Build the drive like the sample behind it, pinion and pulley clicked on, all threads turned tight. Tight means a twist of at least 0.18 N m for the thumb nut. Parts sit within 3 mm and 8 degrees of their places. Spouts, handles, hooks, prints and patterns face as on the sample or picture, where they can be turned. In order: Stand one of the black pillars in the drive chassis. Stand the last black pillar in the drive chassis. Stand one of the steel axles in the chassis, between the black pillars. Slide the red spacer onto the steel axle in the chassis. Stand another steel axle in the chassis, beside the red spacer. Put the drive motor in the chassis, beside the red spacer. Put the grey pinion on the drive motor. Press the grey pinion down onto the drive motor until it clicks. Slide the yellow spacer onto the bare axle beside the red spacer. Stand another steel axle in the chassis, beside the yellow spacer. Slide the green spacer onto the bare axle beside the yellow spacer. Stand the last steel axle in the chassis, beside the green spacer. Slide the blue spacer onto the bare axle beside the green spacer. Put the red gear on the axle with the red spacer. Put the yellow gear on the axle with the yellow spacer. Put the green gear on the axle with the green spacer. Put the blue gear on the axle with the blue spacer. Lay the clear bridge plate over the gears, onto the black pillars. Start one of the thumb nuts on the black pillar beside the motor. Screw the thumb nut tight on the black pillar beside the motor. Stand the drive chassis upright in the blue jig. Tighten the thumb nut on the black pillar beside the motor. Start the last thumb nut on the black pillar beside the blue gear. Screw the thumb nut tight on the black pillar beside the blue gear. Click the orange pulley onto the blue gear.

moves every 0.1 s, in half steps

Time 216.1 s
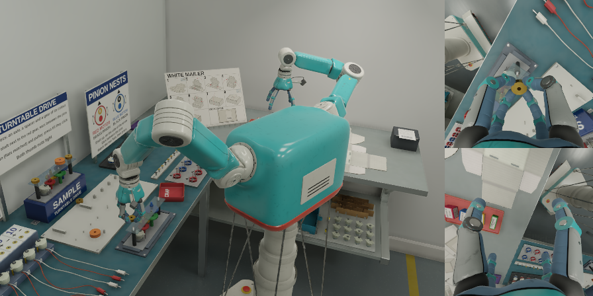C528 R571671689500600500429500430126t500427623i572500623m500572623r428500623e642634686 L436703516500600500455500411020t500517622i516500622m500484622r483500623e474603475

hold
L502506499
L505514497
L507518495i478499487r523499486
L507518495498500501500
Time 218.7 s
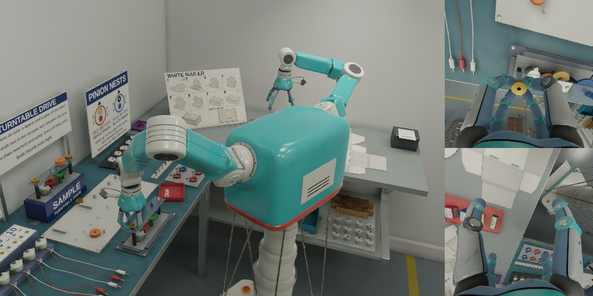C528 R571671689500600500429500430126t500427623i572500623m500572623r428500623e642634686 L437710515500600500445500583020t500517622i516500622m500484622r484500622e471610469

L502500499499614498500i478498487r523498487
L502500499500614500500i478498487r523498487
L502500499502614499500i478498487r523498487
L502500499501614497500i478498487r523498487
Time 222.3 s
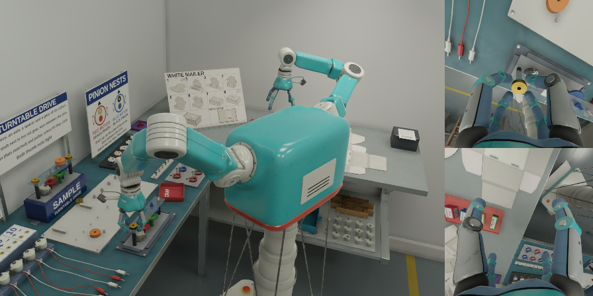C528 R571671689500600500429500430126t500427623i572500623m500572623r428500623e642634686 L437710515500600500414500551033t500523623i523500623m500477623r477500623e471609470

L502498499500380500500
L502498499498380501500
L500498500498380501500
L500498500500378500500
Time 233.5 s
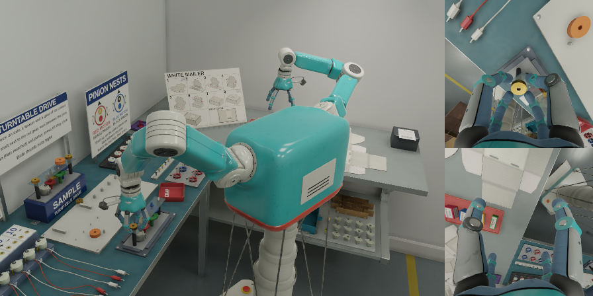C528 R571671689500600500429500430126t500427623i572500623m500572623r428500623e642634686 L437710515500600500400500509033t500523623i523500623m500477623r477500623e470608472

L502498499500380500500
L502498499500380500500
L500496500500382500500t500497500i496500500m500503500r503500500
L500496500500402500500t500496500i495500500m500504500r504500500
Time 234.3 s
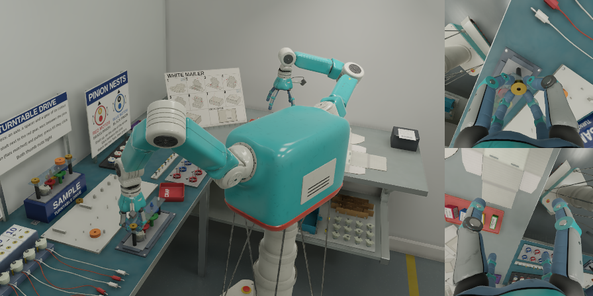C528 R571671689500600500429500430126t500427623i572500623m500572623r428500623e642634686 L437711515500600500445500416024t500518623i518500623m500481623r481500623e470604476

L500500500500556500500t500494497i488500494m500512495r511500495
L502500499500586500500t500490495i483500491m500515492r515500492
L502498499500608500500t500493496i487500494m500511494r512500494
L502498499500618500500t500493497m500510495
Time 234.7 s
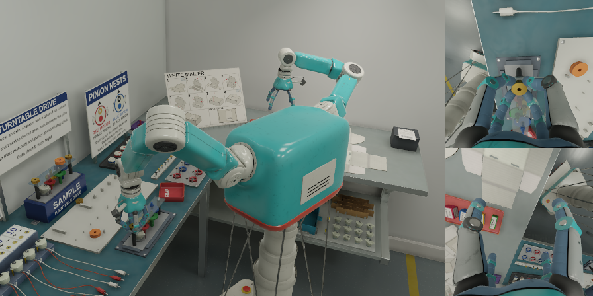C528 R571671689500600500429500430126t500427623i572500623m500572623r428500623e642634686 L437711515500600500405500468021t500517622i517500622m500483622r483500622e470606474

L502498499500620500500
L502498499500622500500t500493497m500511495r512500494
L500498500500622500500r513500494
L500498500499620498500t500492496i487500494
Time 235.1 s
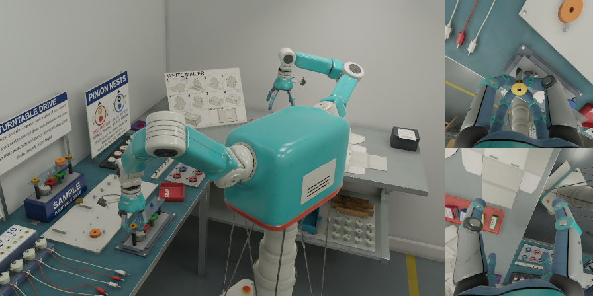C528 R571671689500600500429500430126t500427623i572500623m500572623r428500623e642634686 L437711515500600500415500553021t500518622i517500622m500483622r483500622e470609471

L500498500499620498500i486501493m500512494
L502498499500620500500r513501493e503514486
L502498499500620500500t500492496i485501493m500513494r514501493
L502498499502620499500r514501493
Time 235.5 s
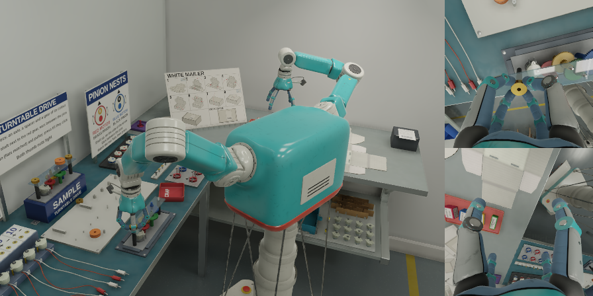C528 R571671689500600500429500430126t500427623i572500623m500572623r428500623e642634686 L437711515500600500487500599021t500517622i517500622m500483622r483500622e470611469

L502498499500622500500t500491496i485501492m500513493r514501493
L500498500500622500500i484501492m500514493r515501493
L500498500500620500500
L500498500500620500500t500491495i484501491r515501492
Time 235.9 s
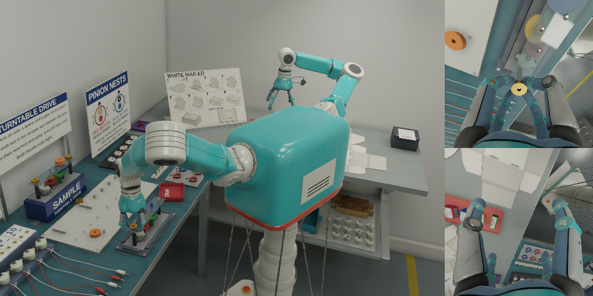C528 R571671689500600500429500430126t500427623i572500623m500572623r428500623e642634686 L437711515500600500568500573021t500517622i517500622m500483622r483500622e470613467

L502498499500622500500t500490495i483501492m500515493r516501492
L502498499499622498500i483501491m500515492r516501491
L502498499499620498500i483501491r517501491
L500498500500620500500e499512491
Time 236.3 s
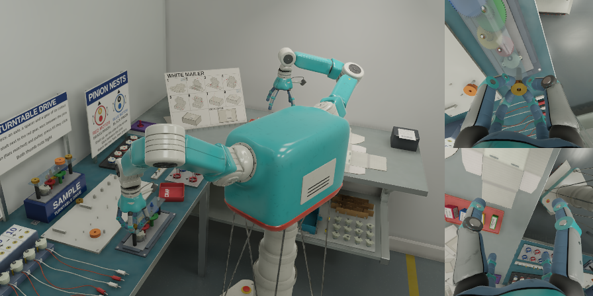C528 R571671689500600500429500430126t500427623i572500623m500572623r428500623e642634686 L437711515500600500600500493020t500517622i517500622m500483622r483500622e470614467

L500498500500616500500t500492496i487501493m500512494r512501494
L500498500500598500500t500497499i495500498m500504498r504500498
L502498499500574500500t500501500i501500500m500499500r499500500
L502498499500542500500t500502500i502500500m500498500r498500500
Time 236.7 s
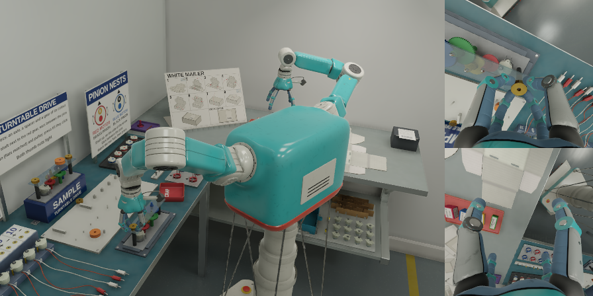C528 R571671689500600500429500430126t500427623i572500623m500572623r428500623e642634686 L437711515500600500575500434023t500518622i518500623m500482622r481500622e470615465

Lt500502500i502500500m500498500r498500500
Lt500502500
L500498500500500500500t500501500i501500500m500499500
L500498500500496500500
L500496500500474500500t500501500i503500500m500498500r498500500
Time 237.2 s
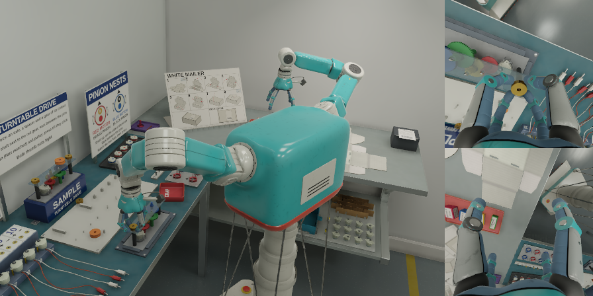C528 R571671689500600500429500430126t500427623i572500623m500572623r428500623e642634686 L437711515500600500574500433027t500520622i519500622m500480622r480500622e470615465

L500496500500444500500t500502501m500498501r498500501
L502496499500414500500i503500501m500498501r498500501
L502496499500392500500t500502501m500498501r498500501
L499496498500382500500e501498502
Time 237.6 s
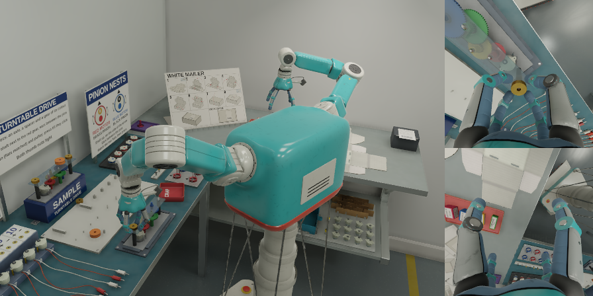C528 R571671689500600500429500430126t500427623i572500623m500572623r428500623e642634686 L438711515500600500599500484031t500522623i522500623m500478623r478500623e470614466

L499498498501380502500
L500498500501380502500t500501500
L502498499500378500500
L500498500500378500500
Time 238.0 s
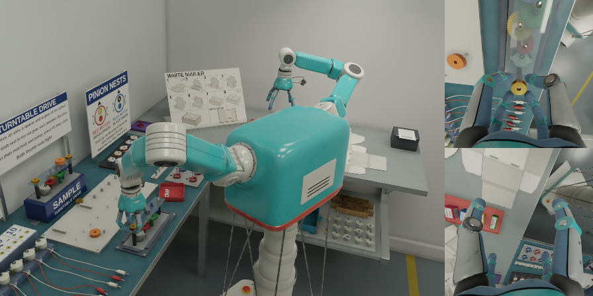C528 R571671689500600500429500430126t500427623i572500623m500572623r428500623e642634686 L437711515500600500575500566032t500523623i523500623m500477623r477500623e471613467

L502498499500380500500
L500496500500380500500e499496503
L500496500500380500500
L500498500500380500500
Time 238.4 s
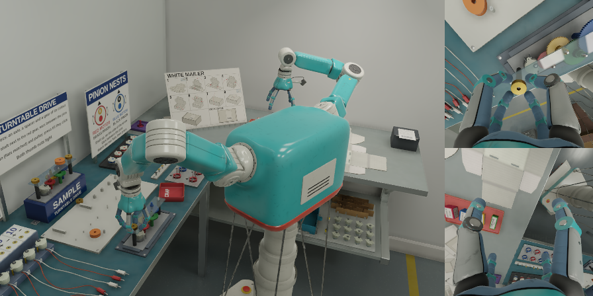C528 R571671689500600500429500430126t500427623i572500623m500572623r428500623e642634686 L437711515500600500496500600033t500523623i523500623m500477623r477500623e470612468

L502498499500378500500
L502498499500378500500
L500498500498380501500
L499498498498380501500
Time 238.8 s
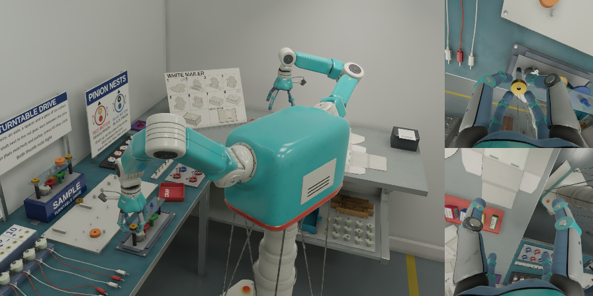C528 R571671689500600500429500430126t500427623i572500623m500572623r428500623e642634686 L437711515500600500420500560033t500523623i523500623m500477623r477500623e470609471

L501498497501380502500e500492507
L502496499501380502500
L500498500500380500500
L500498500500378500500
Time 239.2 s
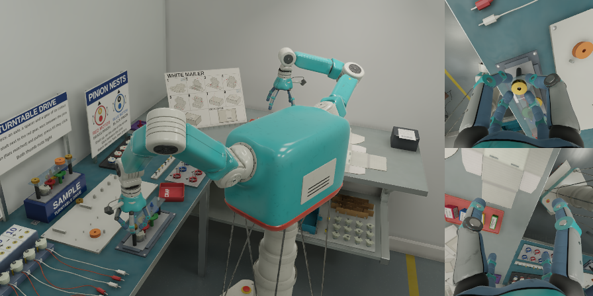C528 R571671689500600500429500430126t500427623i572500623m500572623r428500623e642634686 L437711515500600500403500476033t500523623i523500623m500477623r477500623e470607473

L500498500500382500500t500496500i495500500m500504500r504500500
L502496499500402500500i494500500m500505500r505500500
L500498500500426500500t500496500m500505500r505500500
L500498500500458500500t500497500i498500499
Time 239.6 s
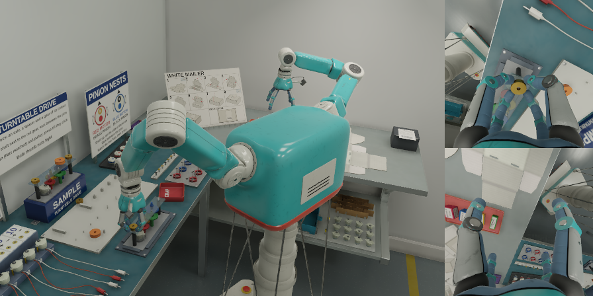C528 R571671689500600500429500430126t500427623i572500623m500572623r428500623e642634686 L437711515500600500443500418025t500520623i519500624m500481623r481500623e470604477

L500498500500490500500t500497499i494500497m500506498r506500498
L502500499500526500500t500493497i488500494m500511495r511500495
L502500499500556500500t500492496i485500493m500514493r513500493
L502500499500586500500i487500494m500512494
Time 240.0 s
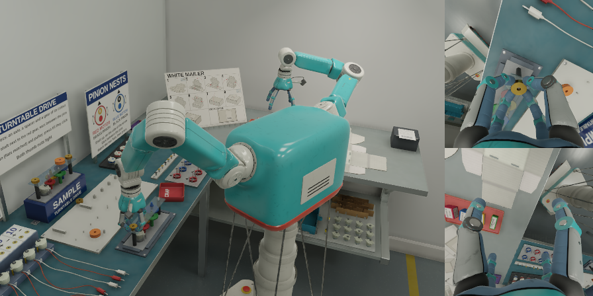C528 R571671689500600500429500430126t500427623i572500623m500572623r428500623e642634686 L437711515500600500432500426021t500517622i517500623m500483623r483500623e469605476

L502498499500608500500
L502498499500618500500
L500498500500620500500
L500498500500622500500e502518482
